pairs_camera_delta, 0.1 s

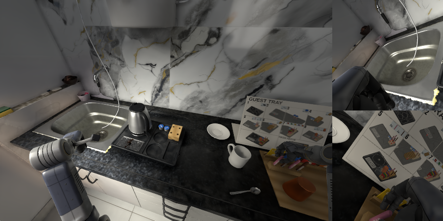R 559 232 569, 1 78 62, 30 -60 74, 14, tips 15 32 124, 24 62 125, 6 61 125, -10 40 67, -22 39 60. L -382 169 548, -12 64 76, 48 71 -52, 0, tips 21 -44 80, 17 -48 125, 6 -44 74, -10 -40 66, -22 -39 60. Base. Camera 1472, 0 -80 -61

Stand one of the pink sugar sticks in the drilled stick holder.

R: position x=+0 y=+2 z=+0 rotation rx=+0.0 ry=+0.0 rz=+0.0 grip=-8 thumb thumb_x=+0 thumb_y=+4 thumb_z=+0 index index_x=+0 index_y=-4 index_z=+0 middle middle_x=+0 middle_y=-5 middle_z=+0 ring ring_x=+0 ring_y=+0 ring_z=+0 little little_x=+0 little_y=+0 little_z=+0 | L: position x=+0 y=+0 z=+0 rotation rx=+0.0 ry=+0.1 rz=-0.1 thumb thumb_x=+1 thumb_y=+0 thumb_z=+0 index index_x=+0 index_y=+0 index_z=+0 middle middle_x=+0 middle_y=+0 middle_z=+0 ring ring_x=+0 ring_y=+0 ring_z=+0 little little_x=+0 little_y=+0 little_z=+0 | base forward=+0 left=+0 turn_left=+0.0
